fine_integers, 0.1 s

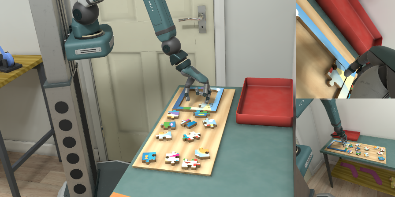R 485 -303 48, -13 -13 -98, 92 -37 -7, 40, tips 15 9 124, 15 84 125, 6 44 74. Camera 304 -1659 699, -1 91 -42, 99 -4 -10
48525,-30255,4788,25614,17380,-2807,3954,1499,910,12400,1513,8364,12512,626,4363,7355

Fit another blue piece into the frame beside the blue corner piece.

49048,-33953,5144,23997,17852,-3736,4027,1498,833,12398,1511,8476,12511,626,4361,7488
